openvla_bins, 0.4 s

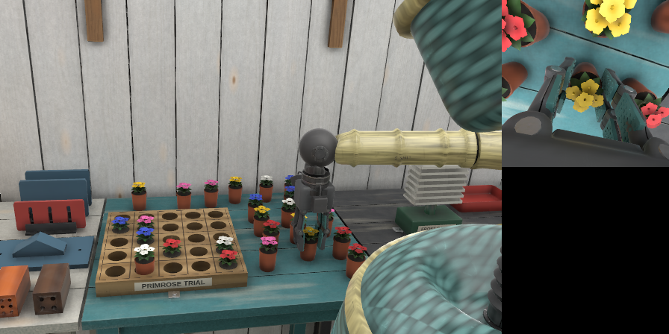R 139 172 1145, -5 93 37, 98 -3 20, 38. Base. Camera 1475, 5 -93 -37

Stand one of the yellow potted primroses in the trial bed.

129 121 125 128 128 128 80 128 128 128
